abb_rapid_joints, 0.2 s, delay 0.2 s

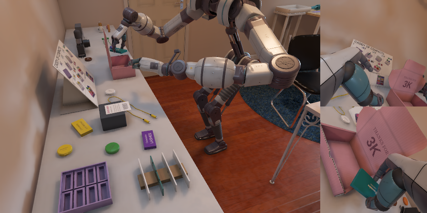R joints 62 41 -22 117 41 -87 -1, 732 -259 941, 15 -23 -96, 85 53 1, 34, tips 21 19 153, 22 92 155, 9 55 79. L joints 47 70 -34 120 20 -2 103, 688 215 991, 30 -87 -39, -91 -14 -38, 51, tips 22 -9 153, 22 -106 154, 8 -54 93. Torso joints 418. Base. Camera 905 1279 1448, -25 -79 -56, -95 32 -2
T_ROB_R: MoveAbsJ [62.4,40.9,-22.3,116.9,40.9,-87.4,-1.2], vmax, fine, tool0;
T_ROB_R: g_MoveTo 34.0;
T_ROB_R: Set_thumb [20.6,19.2,153.2];
T_ROB_R: Set_index [22.0,91.8,154.8];
T_ROB_R: Set_middle [8.7,55.4,78.6];
T_ROB_L: MoveAbsJ [46.6,70.0,-34.1,119.6,19.8,-2.1,103.5], vmax, fine, tool0;
T_ROB_L: g_MoveTo 50.8;
T_ROB_L: Set_thumb [21.7,-9.1,153.1];
T_ROB_L: Set_index [21.6,-106.2,154.4];
T_ROB_L: Set_middle [8.5,-54.4,93.4];
Set_torso [417.8];
Set_base [0.0,0.0,0.0];

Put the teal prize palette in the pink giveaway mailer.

T_ROB_R: MoveAbsJ [69.1,28.3,-33.8,119.1,18.1,-107.3,22.2], vmax, fine, tool0;
T_ROB_R: g_MoveTo 18.7;
T_ROB_R: Set_thumb [22.1,35.4,151.2];
T_ROB_R: Set_index [23.7,77.0,151.7];
T_ROB_R: Set_middle [8.7,55.4,78.5];
T_ROB_L: Set_thumb [21.7,-9.7,153.1];
T_ROB_L: Set_index [21.7,-105.8,154.4];
T_ROB_L: Set_middle [8.8,-54.0,93.2];
Set_base [0.0,0.1,0.0];
